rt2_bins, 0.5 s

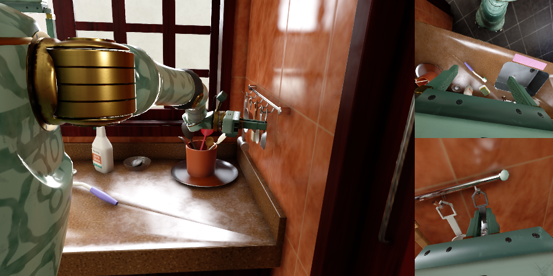R 488 -642 1228, -30 -95 -4, -96 29 1, 13. L 411 -20 1451, 0 0 -100, 0 100 0, 110. Camera -392 -324 1495, 93 -15 -32, -15 -99 3

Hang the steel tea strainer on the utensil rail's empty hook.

0 128 126 127 127 128 128 254 128 128 128 128 128 128 0
